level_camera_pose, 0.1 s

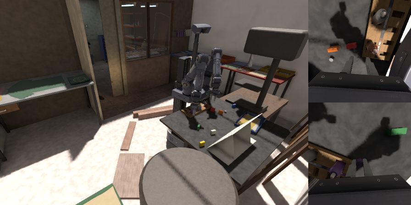R 397 880 1271, 0 100 1, -42 1 -91, 19. L 634 827 1463, 0 100 0, -64 0 77, 36. Base. Camera 1759, 0 51 86, 100 0 0
R599720568500600501458501409019 L659707616500600500436500577036 B500500500

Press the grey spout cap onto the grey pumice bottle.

R599715568500600501458501409000 L666707612500600500433500574036
